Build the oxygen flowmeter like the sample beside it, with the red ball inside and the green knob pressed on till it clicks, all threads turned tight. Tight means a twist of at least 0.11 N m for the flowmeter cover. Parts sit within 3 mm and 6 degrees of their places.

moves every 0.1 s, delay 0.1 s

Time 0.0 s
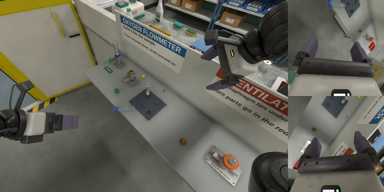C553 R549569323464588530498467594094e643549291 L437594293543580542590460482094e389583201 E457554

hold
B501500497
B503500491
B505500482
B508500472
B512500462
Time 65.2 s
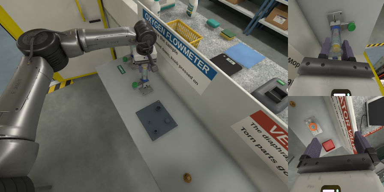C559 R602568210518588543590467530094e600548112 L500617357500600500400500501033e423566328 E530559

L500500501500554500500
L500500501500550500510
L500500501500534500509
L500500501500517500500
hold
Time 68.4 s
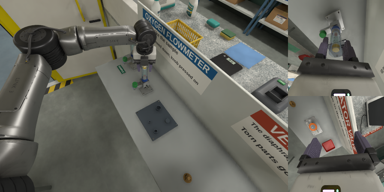C559 R602567210518588543590467530094e600548112 L500617357501600500599499517042e423563328 E530559

L500500500500447500500
L500500500500447500500
L500500500499447500500
L500500500499449500486e501497500
L500500500500465500500
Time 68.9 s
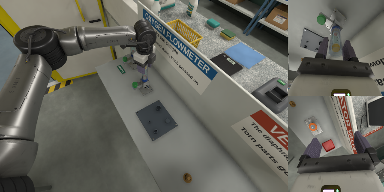C559 R602567210518588543590467530094e600548112 L500617357501600500542500591042e424563328 E530559

L500500500500483500500
hold
hold
L500500500500500500500
hold
L500500500500500500492
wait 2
L500500500500522500500
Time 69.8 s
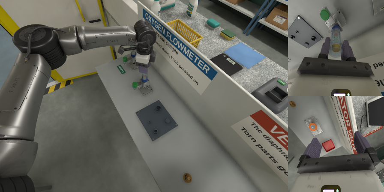C559 R602567210518588543590467530094e600548112 L500617357501600500527500596033e423563328 E530559

L500500500500544500500
L500500500500553500500
L500500500500553500500
L500500500500553500500
L500500500500553500500e501497500
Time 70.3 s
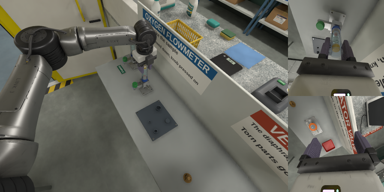C559 R602567210518588543590467530094e600548112 L500617357500600499588500547033e424564328 E530559

L500500500500554500500
L500500500500554500500
L500500500500553500500
L500500500500553500500
L500500500500554499500
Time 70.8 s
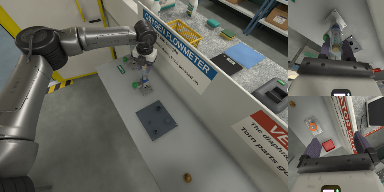C559 R602567210518588543590467530094e600548112 L500617357500600500588500453033e424564328 E530559

L500500500500554499500
L500500500500553500500
L500500500500553499500e500497500
L500500500500554499500
L500500500500554500500
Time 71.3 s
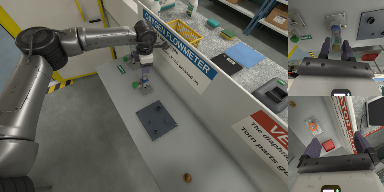C559 R602567210518588543590467530094e600548112 L500617357500600500500500400033e424564328 E530559

L499500500500553500500
L499500500500554499500
L500500500500554500500
L500500500500553500500
L500500500500553500500
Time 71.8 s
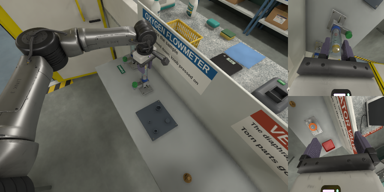C559 R602567210518588543590467530094e600548112 L500617357500600500416500445033e424565328 E530559

L500500500500553500500
L499500500500554500500e499499500
L500500500500554500500
L500500500500553500500
L500500500500550500510
